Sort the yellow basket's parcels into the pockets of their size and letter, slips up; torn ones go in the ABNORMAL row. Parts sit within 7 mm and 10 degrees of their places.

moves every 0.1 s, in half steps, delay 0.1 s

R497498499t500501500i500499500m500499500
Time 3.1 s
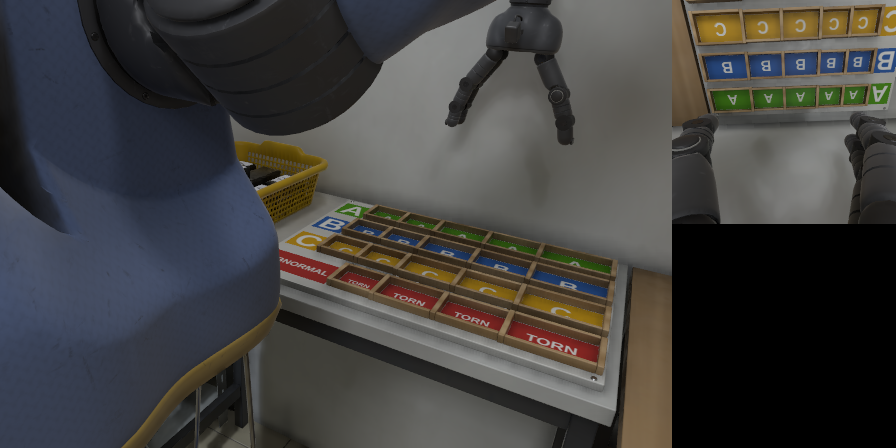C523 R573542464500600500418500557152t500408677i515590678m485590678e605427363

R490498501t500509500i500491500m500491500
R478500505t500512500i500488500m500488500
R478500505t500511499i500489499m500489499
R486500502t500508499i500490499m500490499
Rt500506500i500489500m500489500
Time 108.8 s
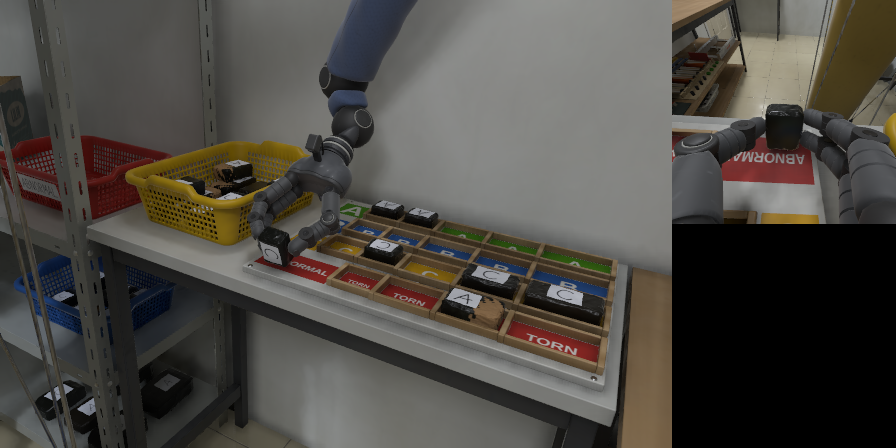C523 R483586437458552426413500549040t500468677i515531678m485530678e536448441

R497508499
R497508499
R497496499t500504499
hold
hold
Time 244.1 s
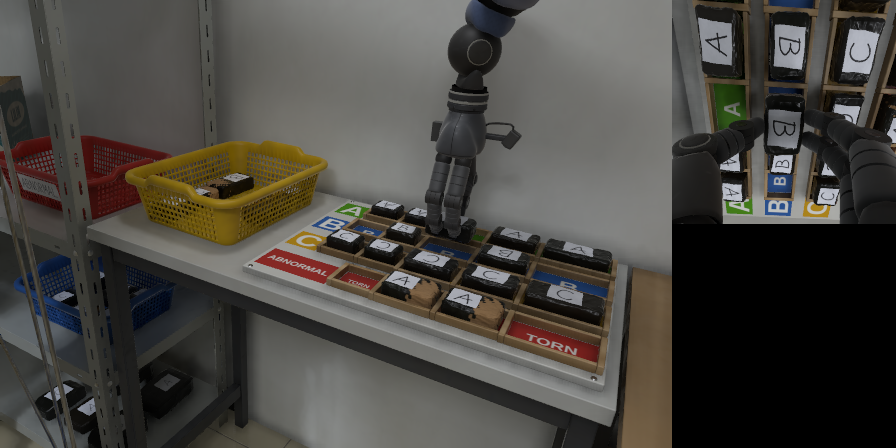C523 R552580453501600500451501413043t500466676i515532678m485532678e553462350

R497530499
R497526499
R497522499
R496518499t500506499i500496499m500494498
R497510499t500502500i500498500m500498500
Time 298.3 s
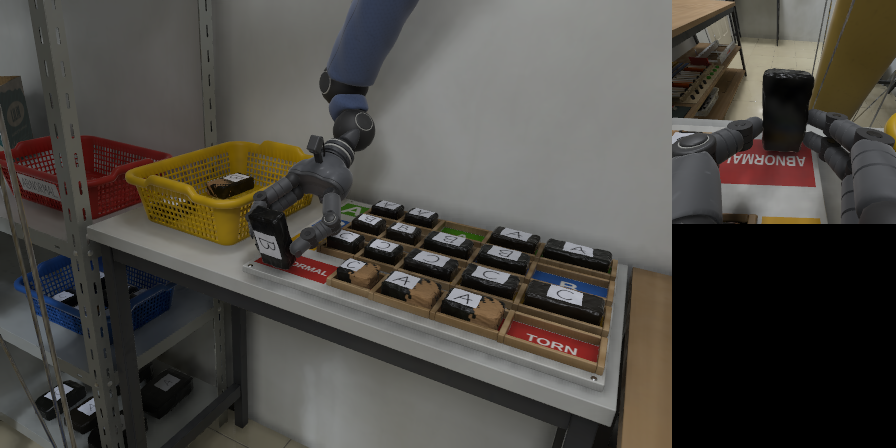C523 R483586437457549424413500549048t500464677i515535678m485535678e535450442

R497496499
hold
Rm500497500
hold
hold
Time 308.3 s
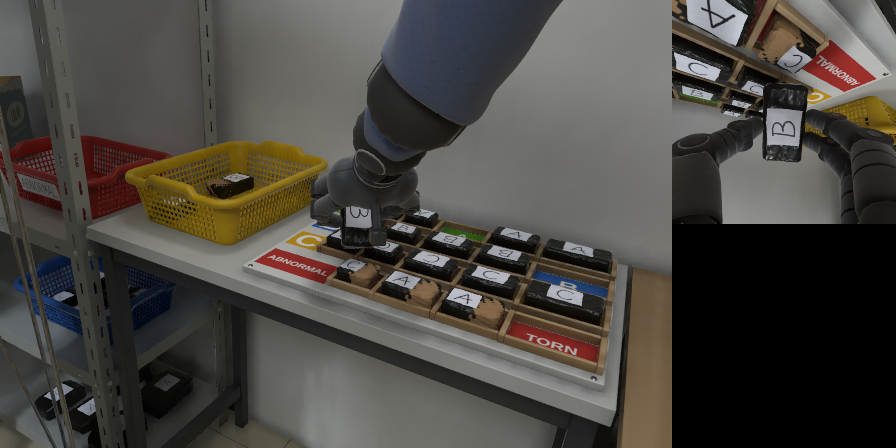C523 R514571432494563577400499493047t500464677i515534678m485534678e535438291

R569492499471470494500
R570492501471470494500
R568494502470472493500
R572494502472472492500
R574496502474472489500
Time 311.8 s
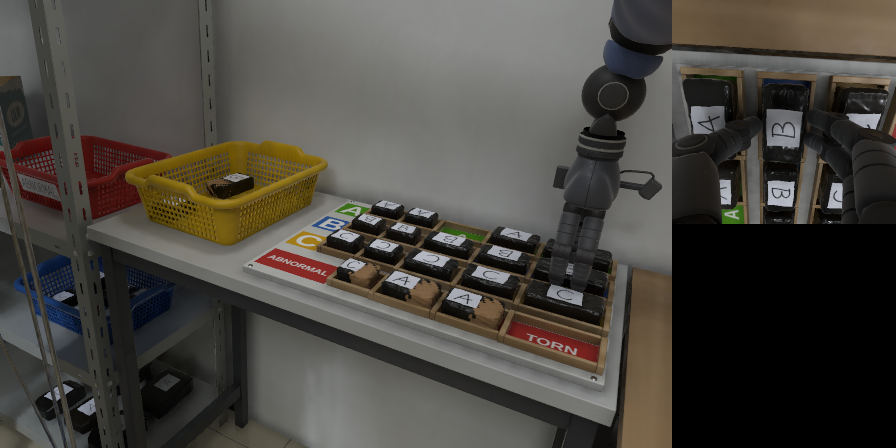C523 R595590429501600500450500413053t500461677i515537678m485537678e550462338

hold
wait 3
R497494499
hold
hold
hold
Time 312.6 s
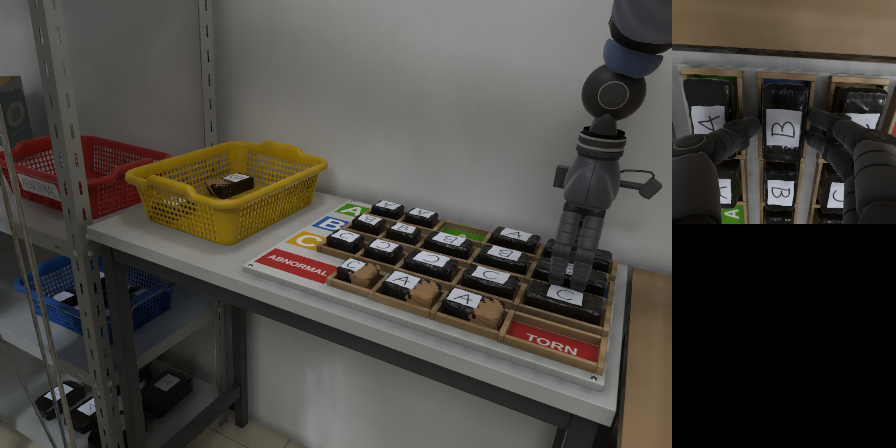C523 R595589429501600500450501413057t500459677i515539678m485539678e550462338

R497478499
R494460500t500505500i500496500m500496500
R475446508502494499500i500495500m500495500
R448444516504486499500t500506500i500495500m500495500
R422456527504480499500t500506500i500495500m500495500
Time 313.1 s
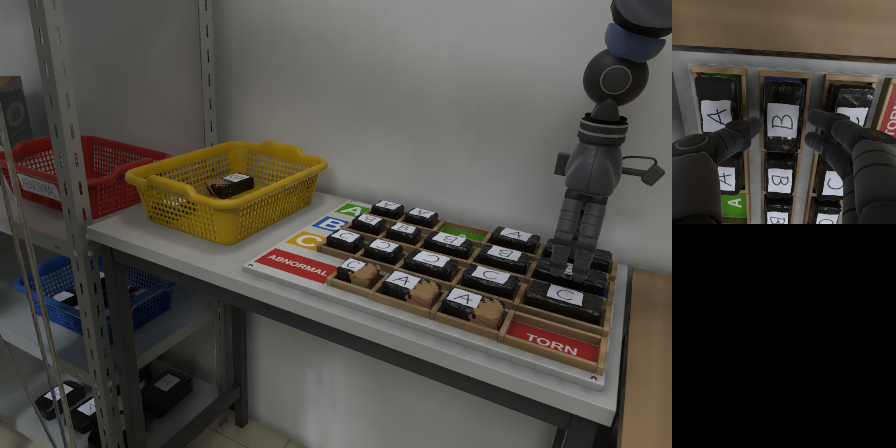C523 R593583429502600500452501413051t500463677i515536678m485536678e550459335

R403470533504474499500i500495500m500495500
R392482538504472501500t500503499i500498499m500498499
R390484537504470501500t500506498i500495499m500496499e499500498
R390484537506470500500t500501500i500499500m500499500e501498502
R392484536506472500500t500499501m500499501
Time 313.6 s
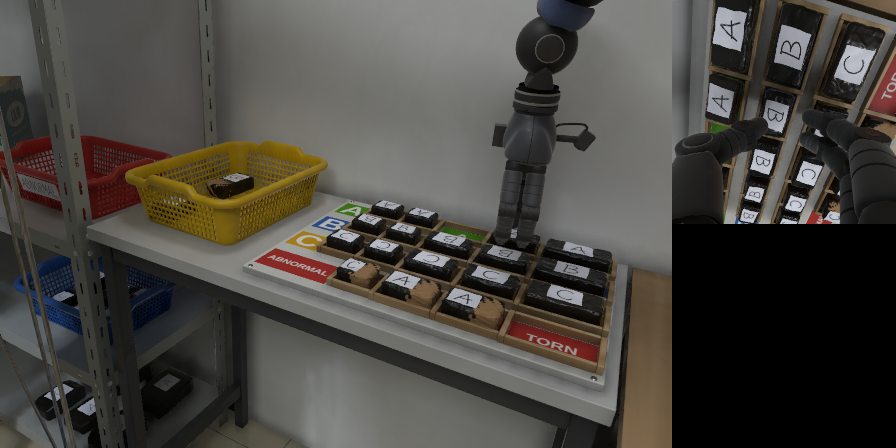C523 R569576438503600505472505404038t500470676i515530677m485531677e550457332

R390484537506472500500
R390484537505470503500
R392484536505470503500
R392484536505472503500
R394484536504472501500
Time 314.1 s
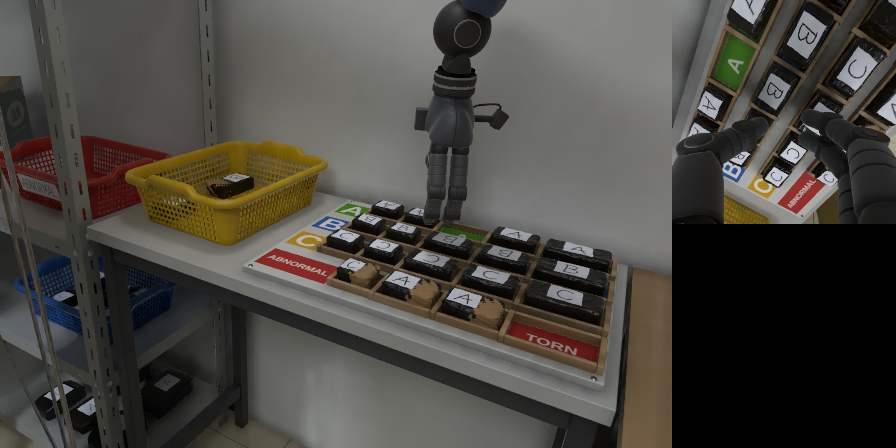C523 R541572448501599510499510401038t500469677i515530678m485530678e550459335

R390484537505470503500
R389484535505470503500
R391484534505472503500e502518539
R390484537505472503500
R392484538505472503500
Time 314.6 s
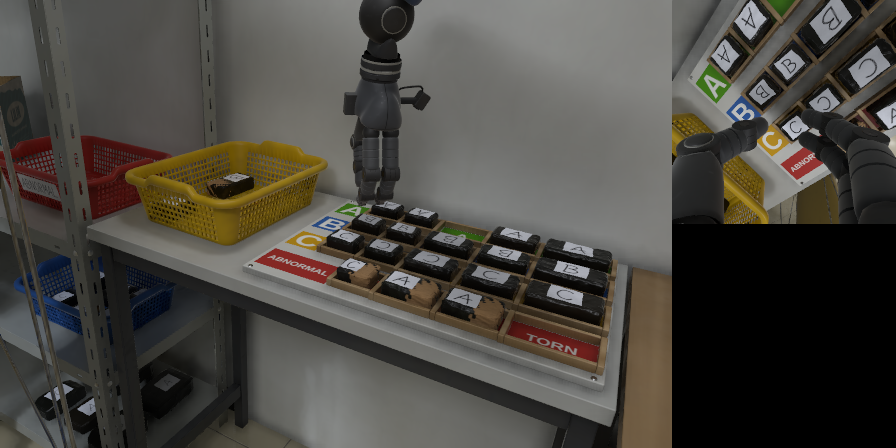C523 R514568457497599515524515404038t500469677i515530678m485530678e551465344

R390486537508470504500e501516550
R392490536508470506500e505502551
R394492536508470506500e501510550
R394494536509472508500e494526546
R394498536511472509500e489532539
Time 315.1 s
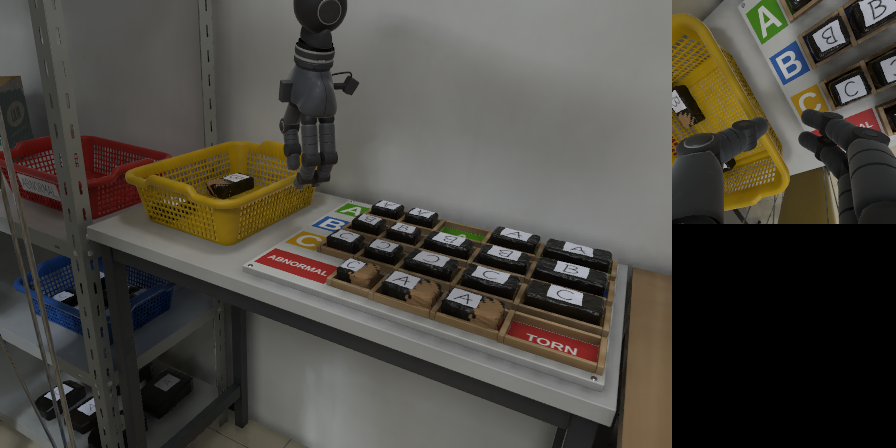C523 R486566467490598519548522415038t500469677i515530678m485530678e551470360

R392500536511470509500e487538540
R392500536511470509500e483540541
R392502536512472511500e478542545
R394502536510472512500
R394502536510472512500
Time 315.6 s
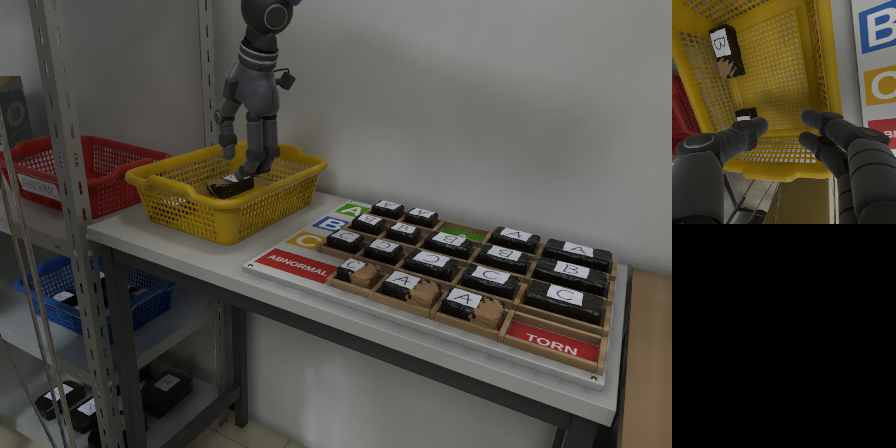C523 R458566477477594524566533433038t500469677i515530678m485530678e547480374

R401500533509474510500
R412500528507476510500
R433498521505482509500
R456498514504488505500
R479498507
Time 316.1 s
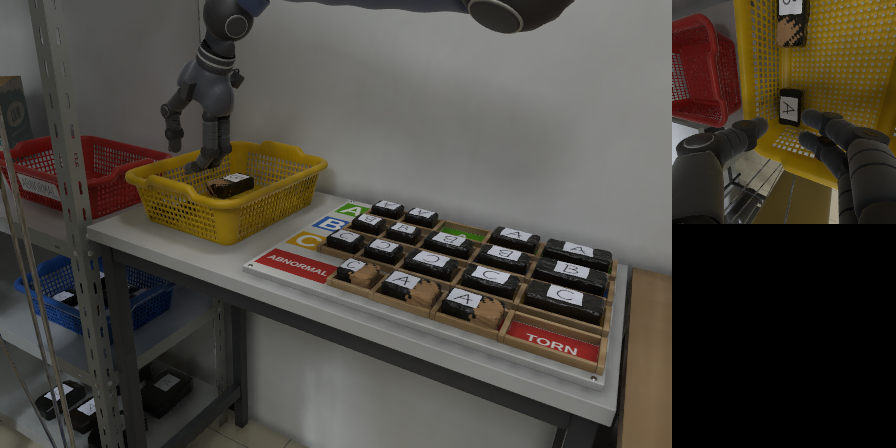C523 R434567485464590524576543451038t500469677i515530678m485530678e541490388

R490498503501498502500
hold
hold
hold
hold
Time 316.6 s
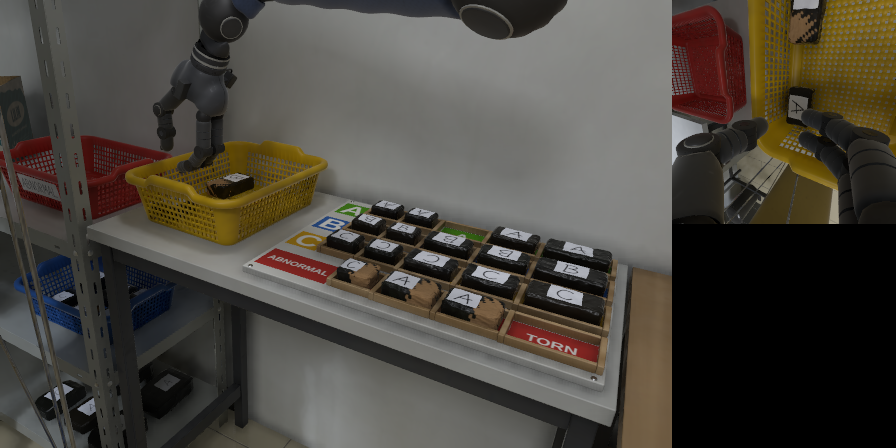C523 R432567486462589523576545453038t500469677i515530678m485530678e540491389

R497500499
hold
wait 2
R498514501
R497534499
R496558499
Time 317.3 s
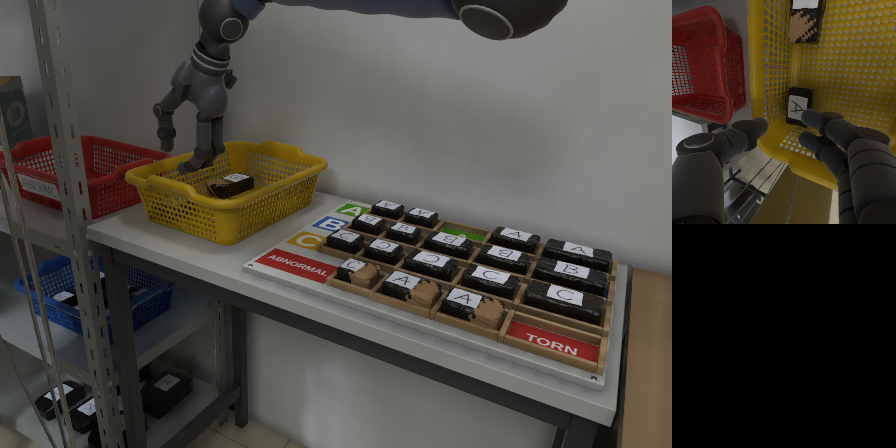C523 R432568486462589523576545453038t500469677i515530678m485530678e540491389

R496570499
R497574499501502497500
R497566497
R497548497
R497532499
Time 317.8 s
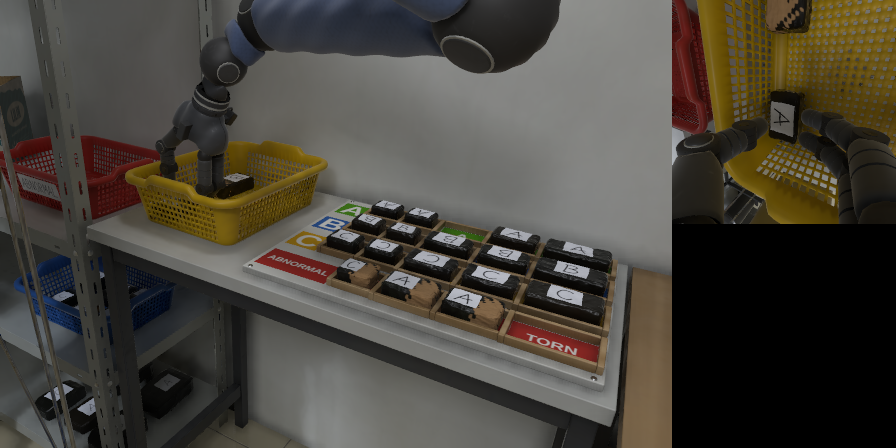C523 R431585486462590523576544453038t500469677i515530678m485530678e535500385

R497522499
R499516498
R503508497
R508504493
R512502492
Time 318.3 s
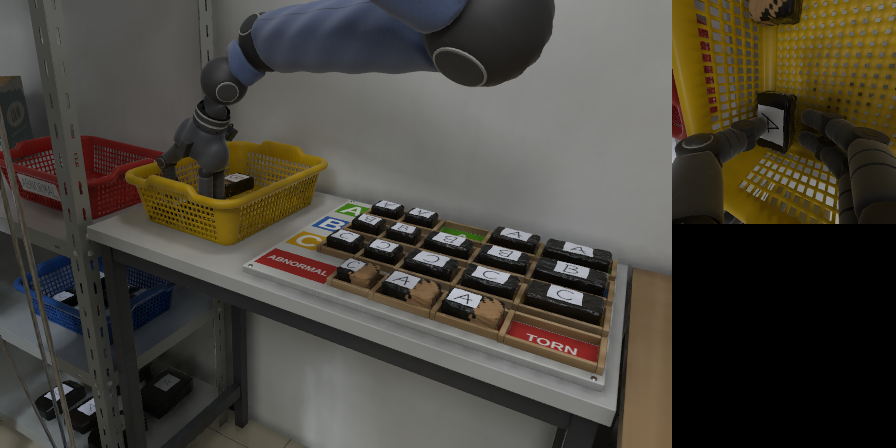C523 R432591486462589524576545453040t500467677i515530678m485530678e534502382

R512498492t500499499i500504500m500505500
R505488496t500495499i500507500m500507500
R497476499m500507500e509482510
R490476503496500493500e506484532
R487482506492500488500t500499500
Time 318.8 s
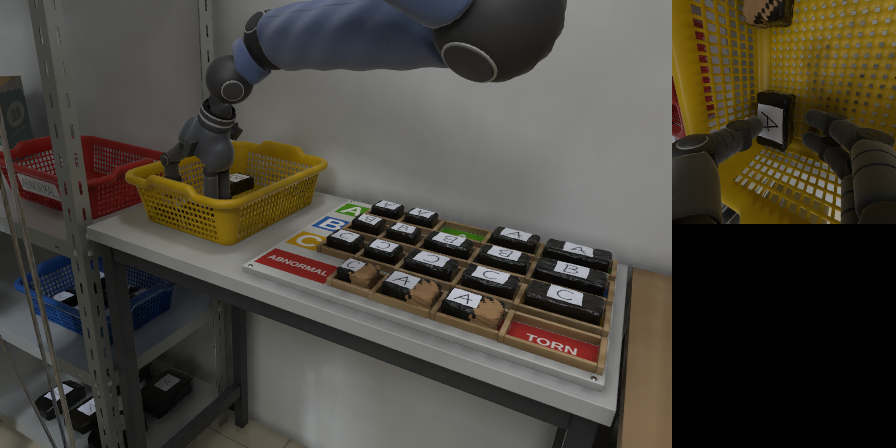C523 R434589484462590524576544453051t500462677i515535678m485535678e536500381

R482488510491500484500
R482492510490500482500t500501500
R483494507489500485500
R487494506492498488500
R492496502495498491500
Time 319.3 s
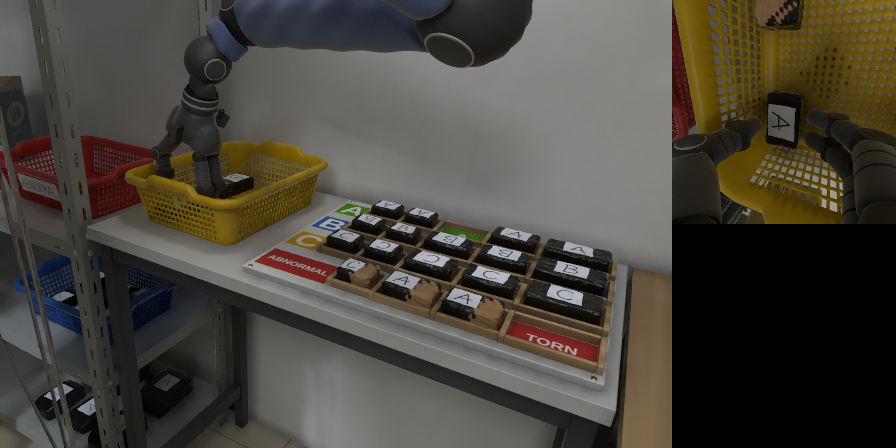C523 R431587486474595517581531450053t500462676i515537678m485537678e533499398

hold
hold
hold
R496506501501500502500
R496516501501500504500
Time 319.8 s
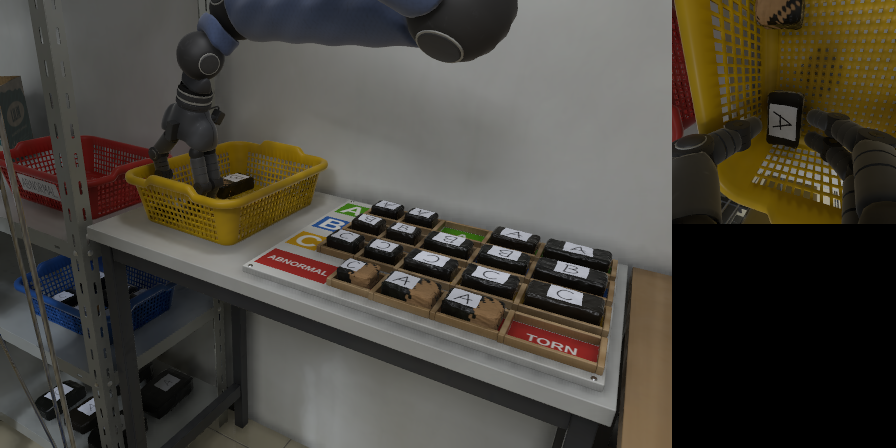C523 R431587486477596515582527450053t500462676i515537678m485537678e532498403

R498520501501500504500
R497518499
R501508497496500495500
R505498494494500487500
R509490495490500482500e500468567
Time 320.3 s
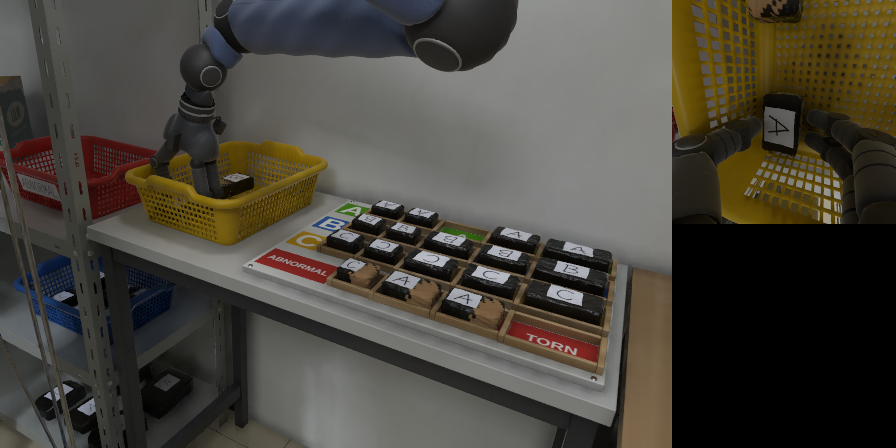C523 R431591486476596514582528450053t500462676i515537678m485537678e531500401

R512490492487500479500e503448589
R514488491486500477500e499434605
R513488489486500477500e493434603
R512490492488500481500e490444587
R507492496489500485500e488458569
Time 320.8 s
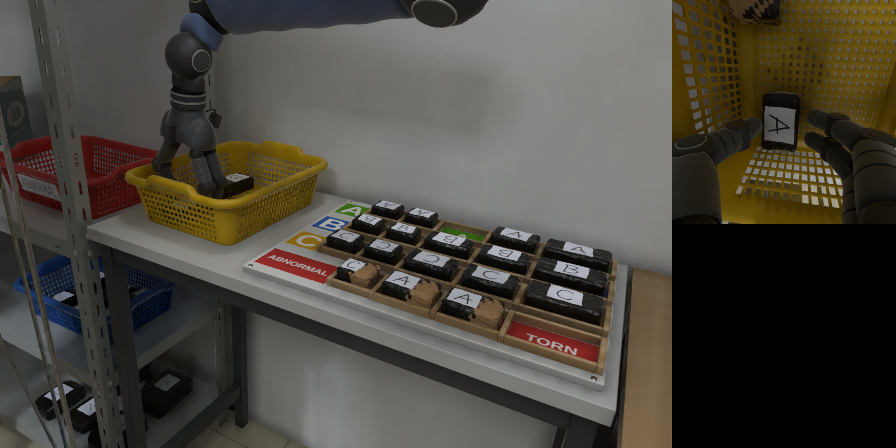C523 R434589484493600505585509448053t500462676i515537678m485537678e531488423

R496498499e488472550
R487502506e491478537
R487510504e495482525
R493510504t500504500i500496500m500495500e498484515
R496508499t500512500i500488500m500488500e503482510
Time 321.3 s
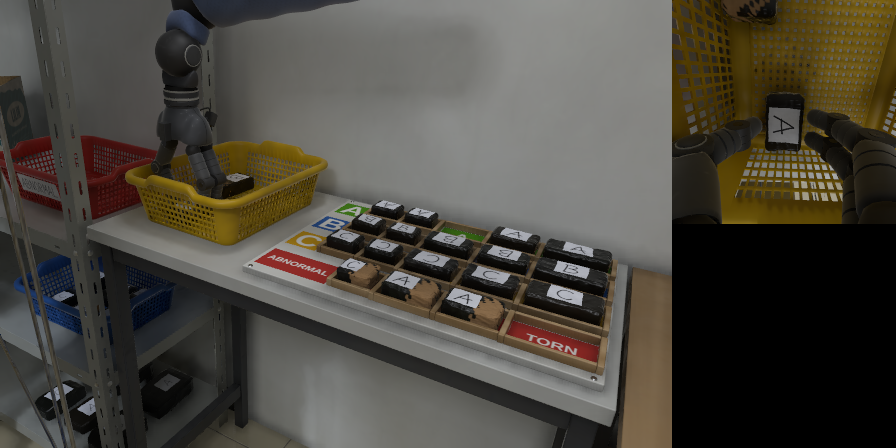C523 R434590484500600501585501448053t500462676i515537678m485537678e528481436

R497502499t500512500m500487500e505480509
R497500499t500500499i500501500m500499500e504486505
Rt500503498i500499499m500498498
Rt500507497i500496498m500496497
Rt500508498i500495498m500494498
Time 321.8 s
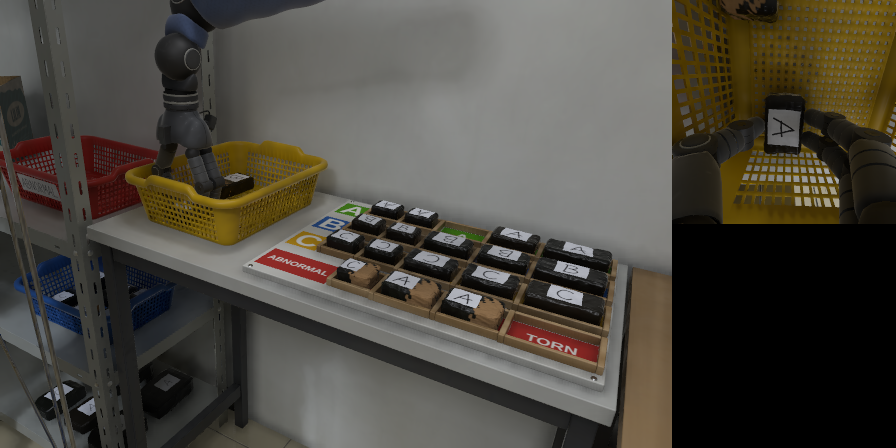C523 R434591484500600500585500448045t500465677i515533678m485533679e528477439

R498496501i500494499
R498480501e508468512
R497458499m500494499e510440526
R498428501500506500500e514430525
R499412498500514500500e517434514
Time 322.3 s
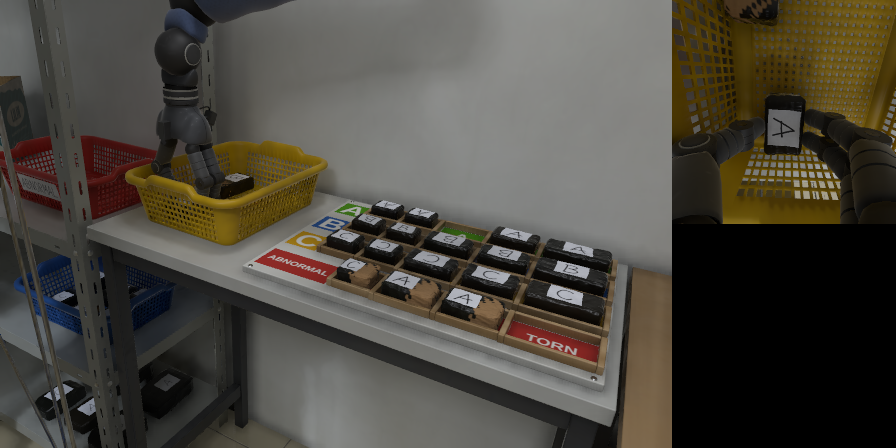C523 R434588484500600501585501448044t500466676i515532678m485533678e529471442

R510404499500524500500e521440500
R526410496500534500500e531436484
R554434491498538501500e540410475
R577456491498538501500e551386463
R598478490500538500500e556416432
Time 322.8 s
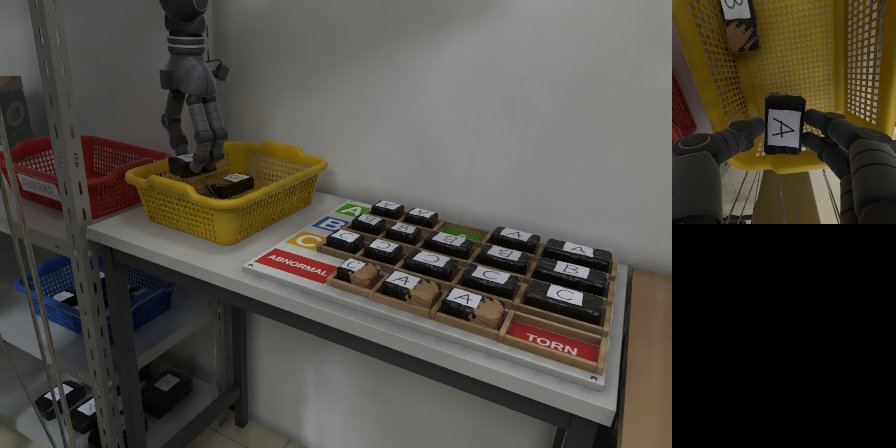C523 R440567483500600501571501430044t500466676i515532678m485533678e535453441

R607492487500536500500e560456404
R612500484498534501500e558480390
R612500484500534500500e549486390
R611500486502534499500e543490390
R609500487502534499500e535492397
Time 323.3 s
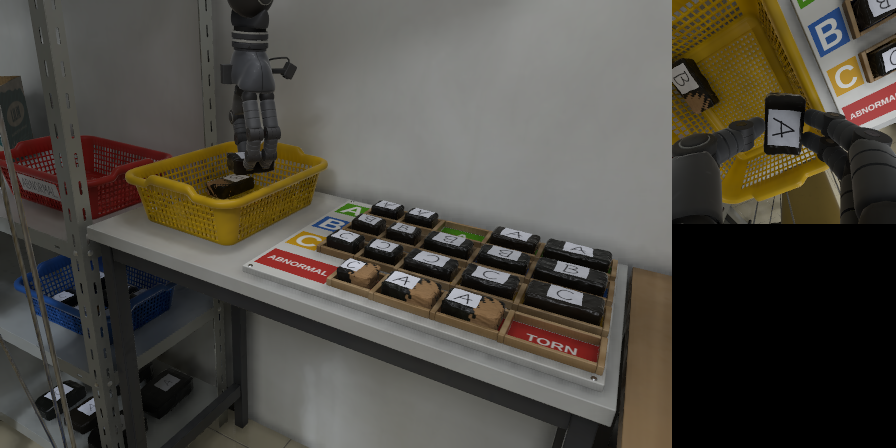C523 R468564480499600501545502411044t500466676i515532678m485533678e549439419

R609500487500534500500e530488402
R611502486499534498500e526490408
R611504486501534497500e520494412
R609508487502534499500e516496417
R609510487502534499500e512498425
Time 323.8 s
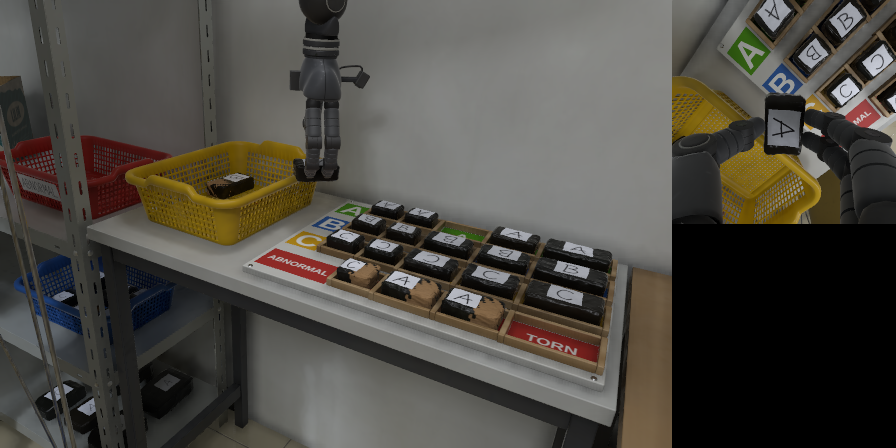C523 R498566476500600502516502401044t500466676i515532678m485533678e556437395

R609510487501534497500e509500434
R609512487501534497500e505510437
R611512486501534497500e504516438
R610514484501534497500e502514447
R608514485501534497500e501508458
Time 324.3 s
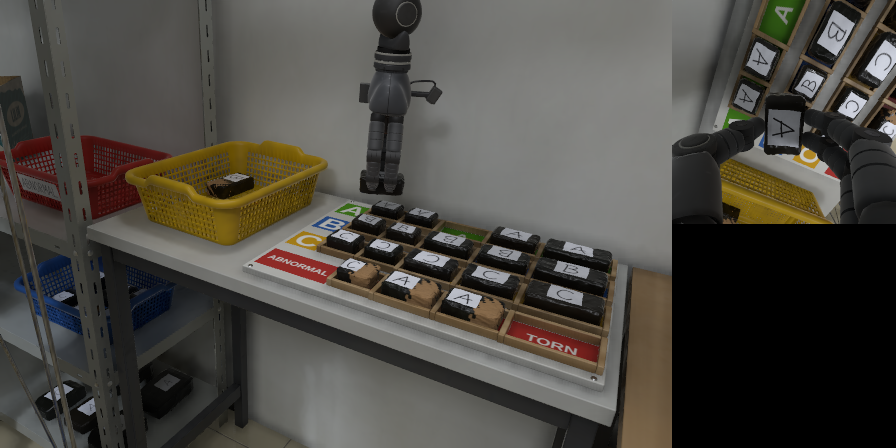C523 R527569473500600503485503401044t500466676i515532678m485533678e558438377

R609514487501534497500e501506468
R605514488501532497500e500506479
R596520493502530499500e499512490
R580524500501524497500e498516501
R553526508501514497500e498514513
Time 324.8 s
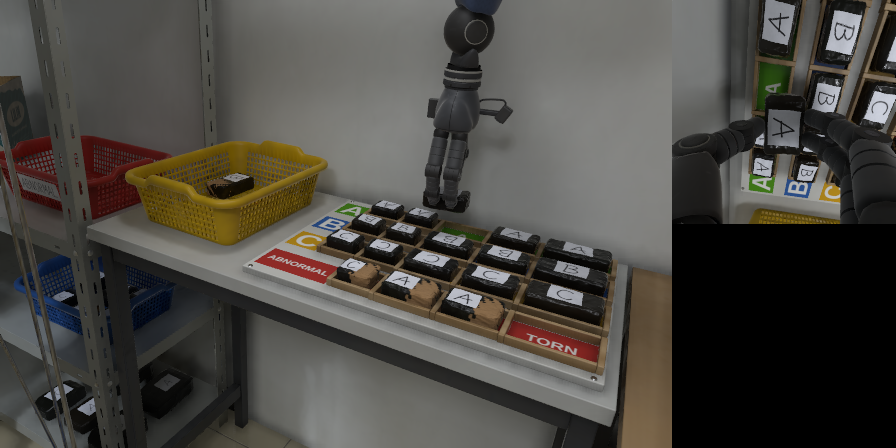C523 R555574470501600503456503410044t500466676i515532678m485533678e558439370

R526522515e498514520
R504512511
R497502503
hold
hold
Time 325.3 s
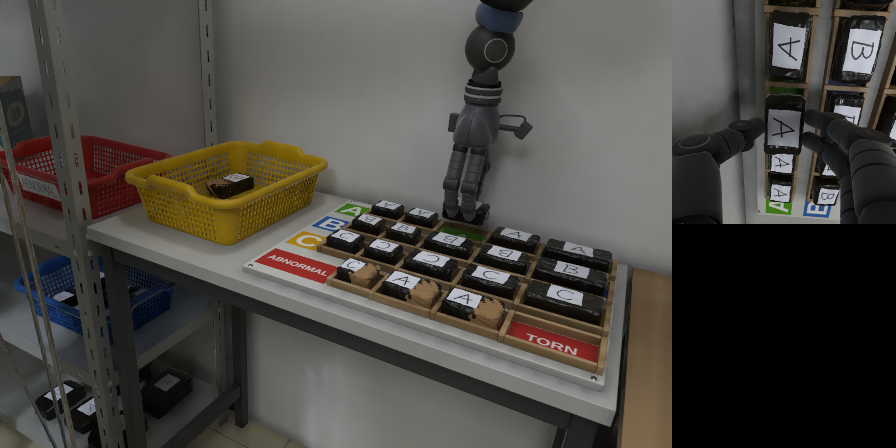C523 R563580472502600503451504413044t500466676i515532678m485533678e558441373

hold
hold
R496512501
R496526499500502500500
R496530499
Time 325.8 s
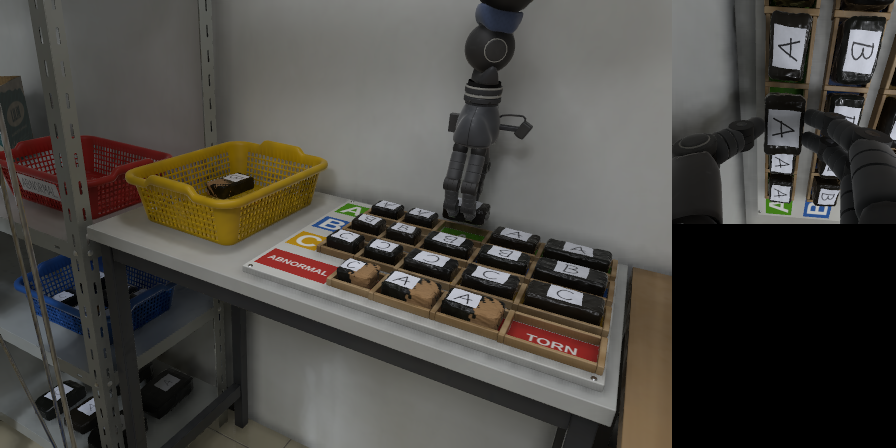C523 R563580472502600504451504413044t500466676i515532678m485533678e558442373

R498524501
R498522501
R497518499500500500500t500506499i500495499m500496500
R496510499t500502500i500498500m500499500
R496502499t500499500i500501500m500501500
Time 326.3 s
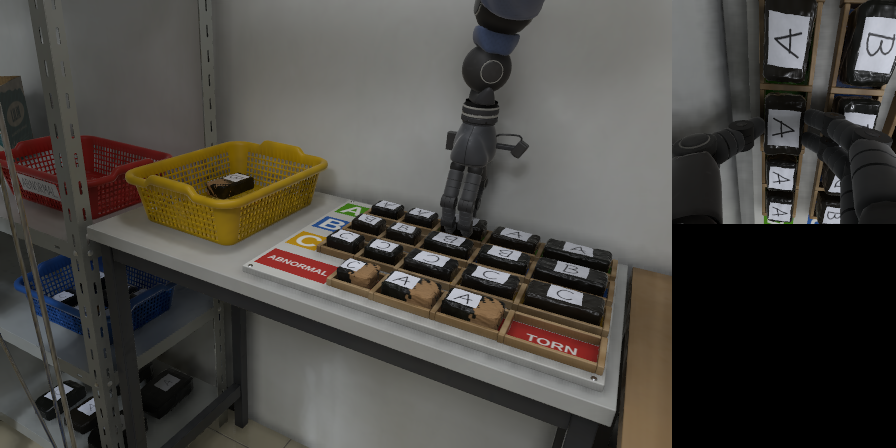C523 R563588472502600503450504413044t500466676i515532678m485533678e557446375

Rt500498500i500502500m500502500
R498498501t500497500i500503500m500503500
hold
Ri500502500
R497496499
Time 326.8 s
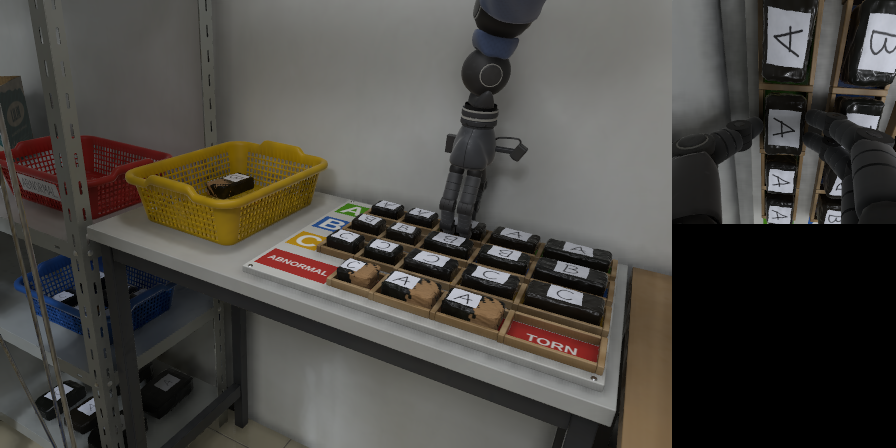C523 R563589472502600503450504413051t500463677i515536678m485536678e557446375

Ri500501500
R497494499
R497494499
Rt500499500m500501500
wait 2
R497478499
R493460498500498500500t500504500i500495500m500495500
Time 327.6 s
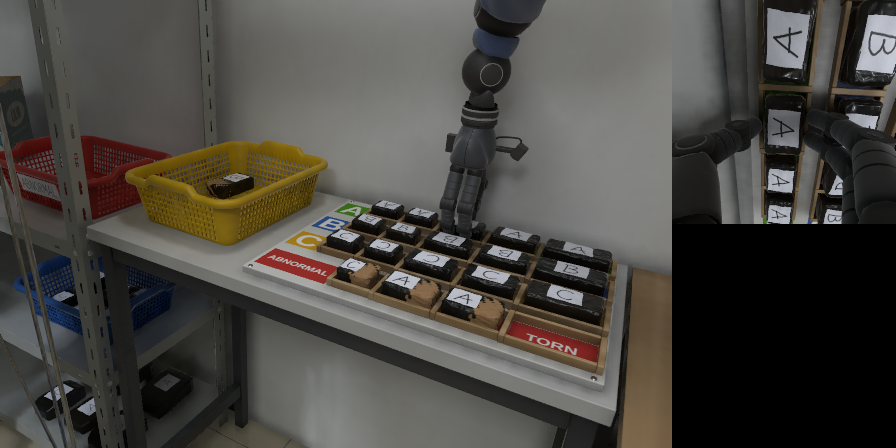C523 R563589472502600503450504413052t500462676i515536678m485537678e557446375

R476446497500494500500t500505500
R451444497500486500500t500505500i500494500m500494500
R426450513502476499500t500501500i500499500m500499500e503480501
R409462531504468499500t500503499i500497499m500497499e501484523
R402472543504464499500t500502500i500499500m500498500
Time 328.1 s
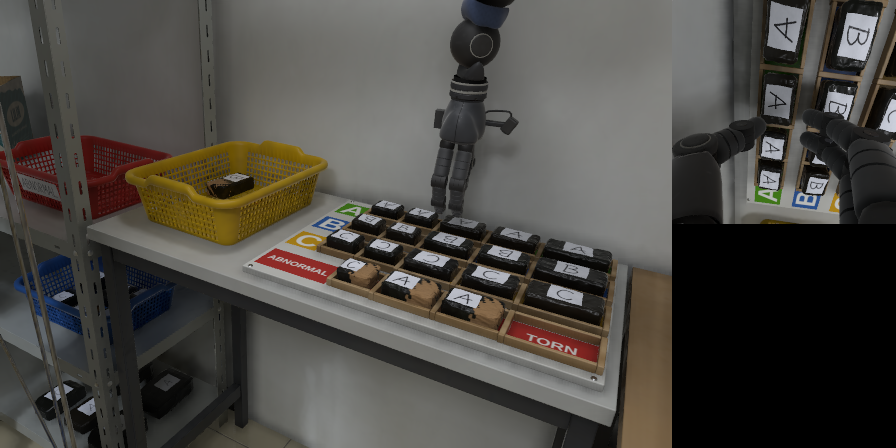C523 R555577472502600505459505409042t500467676i515531678m485531678e558441372

R403474545504462499500t500502500i500497500m500497500
R403476545504462499500t500505499i500496499m500496499
R402476543504462501500t500501500i500501500m500501500
R402474543503462501500i500501500m500501500e495496552
R403474545504462501500t500498501e494494554
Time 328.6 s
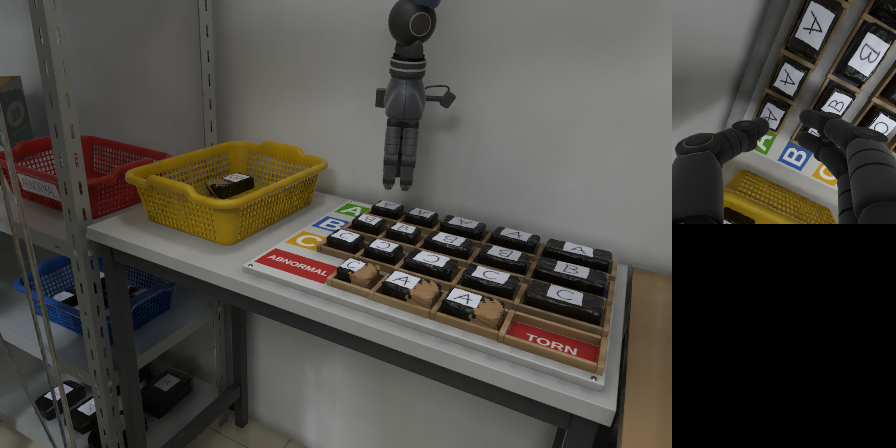C523 R530571484501600509492509401034t500471676i515528677m485528677e558439382

R404476547506464500500e493498550
R403480545507464502500e492504547
R406486542508464504500e492504542
R408490541510464505500
R410494541513464507500
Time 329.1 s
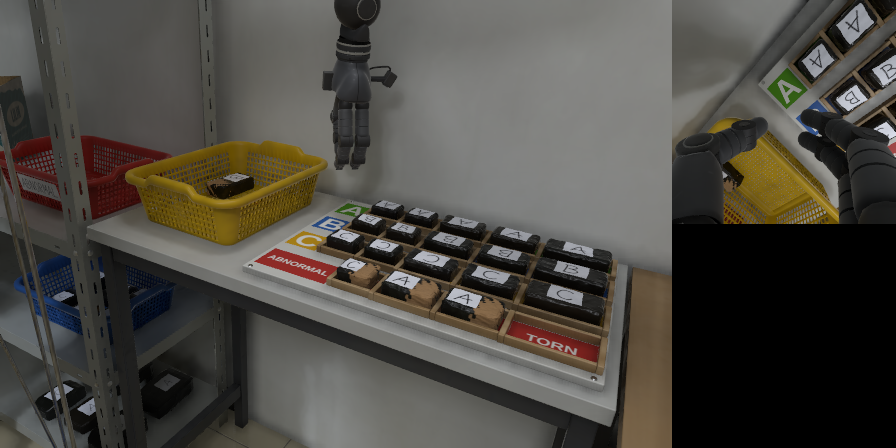C523 R505566496497599514525514404037t500469677i515529678m485529678e556439396

R410498539514466506500
R412500540515466508500
R412500540515466508500
R412500540513466508500e489518531
R412500540514466510500e487514533
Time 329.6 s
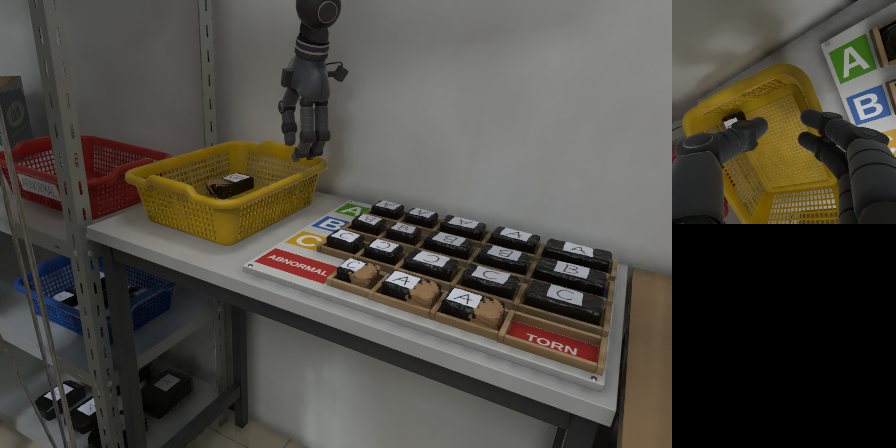C523 R482566507486596523552527419037t500469677i515529678m485529678e553444405

R413498542512466511500e486522534
R416500541512466511500e484526535
R420500538510468512500e484524535
R431500532509472510500e484516535
R447500525507480508500
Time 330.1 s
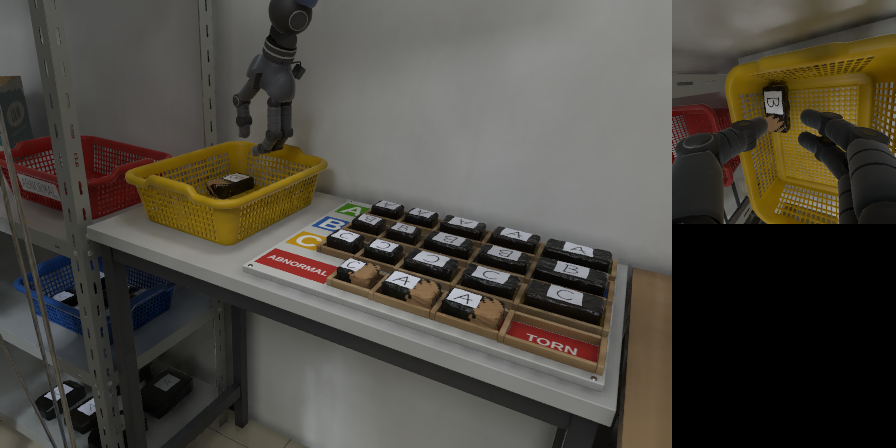C523 R460566518470592525571539441037t500469677i515529678m485529678e549448416

R463498516504486507500
R482498508
hold
hold
hold
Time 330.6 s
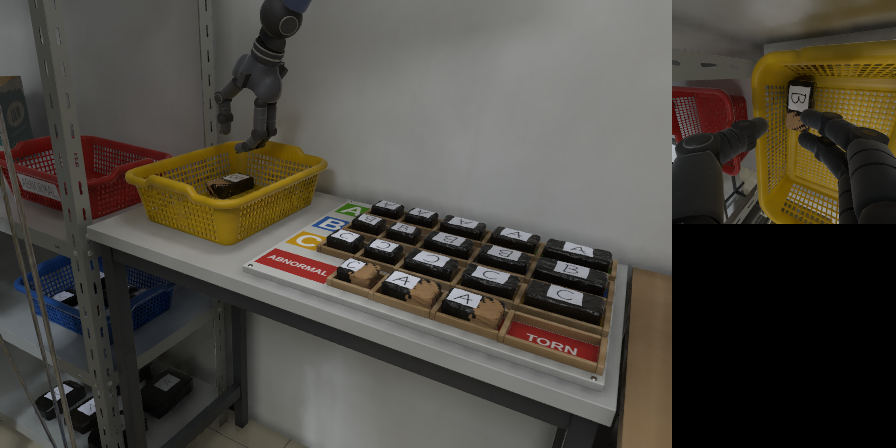C523 R452567522463590524575544450037t500469677i515529678m485529678e546450421

hold
R498498501
R498500501
hold
hold
hold
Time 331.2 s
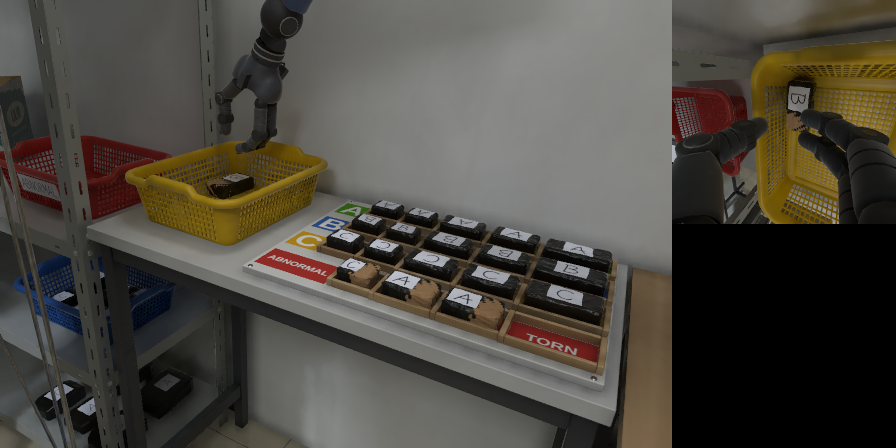C523 R452567522463590525575544450037t500469677i515529678m485529678e546450421

R497514499
R497534499
R496558499500498500500
R496572501
R497574499
